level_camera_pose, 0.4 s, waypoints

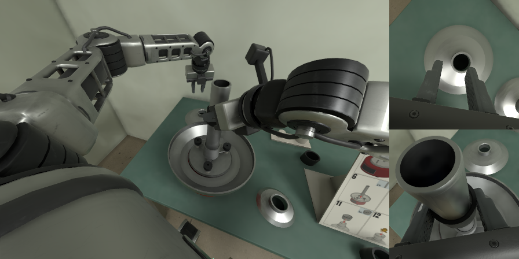R 58 208 264, -34 64 69, 90 1 43, 52. L 15 303 573, -5 94 34, 99 -1 17, 32. Base. Head 35 45. Camera 494, 0 71 71, 100 0 0
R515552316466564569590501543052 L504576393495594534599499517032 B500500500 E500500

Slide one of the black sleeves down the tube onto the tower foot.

R515569316466564569590501543043
